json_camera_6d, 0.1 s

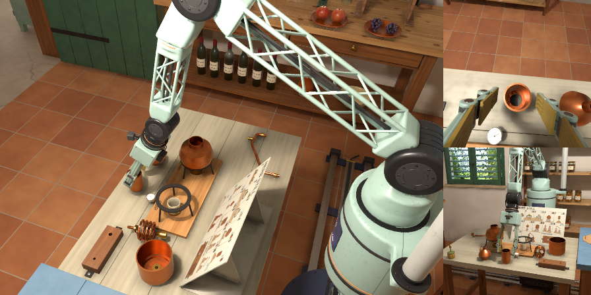R -326 100 1471, -42 53 74, 38 -64 67, 86. Camera 1195, 3 -71 -70
{"arm": {"position": [-0.326, 0.100, 1.471], "rotation": [-0.828, -0.557, -0.069, 0.376, -0.642, 0.668], "gripper": 0.086}}

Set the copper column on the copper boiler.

{"arm": {"position": [-0.327, 0.101, 1.474], "rotation": [-0.825, -0.560, -0.073, 0.376, -0.641, 0.670], "gripper": 0.086}}
